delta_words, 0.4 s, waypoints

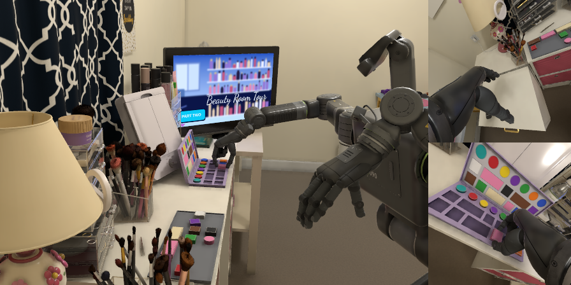R 46 542 1586, -7 100 -6, -99 -7 9, 15, tips 15 26 124, 15 69 126, 6 44 65, -10 41 58, -21 41 52. L 226 340 726, 0 100 0, 97 0 24, 96, tips 15 12 123, 21 -106 124, 4 -106 125, -13 -107 122, -28 -104 102. Camera 568, 1 28 96, 100 -3 0

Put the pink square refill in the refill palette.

R down 1 open 5t500496500i500503500m500500500r499500501l501500500 L right 0 tipaway 0
